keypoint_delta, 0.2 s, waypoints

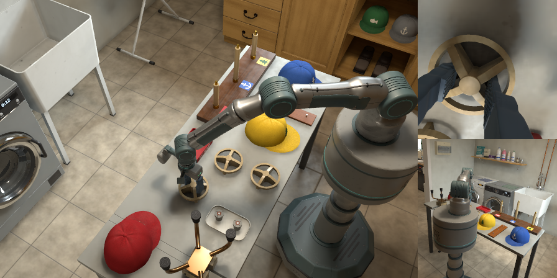R -88 1390 831, 1 100 0, -82 1 57, 45. Base. Camera 1422, 0 80 61, 100 0 0

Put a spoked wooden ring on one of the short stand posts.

R500492500493500505508500495 B500500500
